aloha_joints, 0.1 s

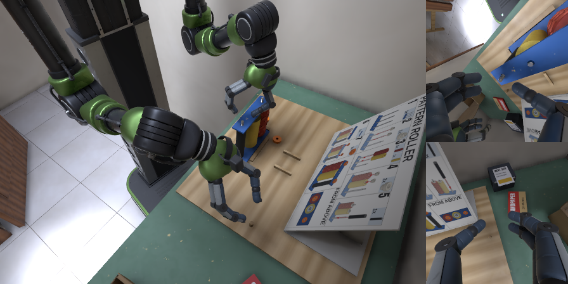R joints -7 3 113 37 -71 82, 617 -102 210, 71 0 -71, 0 -100 0, 38, tips 0 -28 145, 12 27 146, -12 27 147. L joints -12 -4 130 -8 -106 -111, 421 95 198, -2 -51 -86, 56 70 -43, 46, tips 0 32 129, 12 -31 131, -12 -31 131. Torso joints 737. Base. Camera 737 -282 687, -48 40 -78, 67 74 -4
[-0.201, -0.074, 2.267, -0.137, -1.854, -1.938, 0.37, 0.000, 0.032, 0.129, 0.012, -0.031, 0.131, -0.012, -0.031, 0.131, -0.125, 0.044, 1.969, 0.650, -1.238, 1.434, 0.30, 0.000, -0.028, 0.145, 0.012, 0.027, 0.146, -0.012, 0.027, 0.147, 0.737, 0.000, 0.000, 0.000]

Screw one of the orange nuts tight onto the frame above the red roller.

[-0.139, -0.082, 2.258, -0.066, -1.857, -1.771, 0.36, 0.000, 0.032, 0.129, 0.012, -0.032, 0.131, -0.012, -0.031, 0.131, -0.126, 0.044, 1.969, 0.650, -1.238, 1.434, 0.30, 0.000, -0.028, 0.145, 0.012, 0.027, 0.146, -0.012, 0.027, 0.147, 0.737, 0.000, 0.000, 0.000]
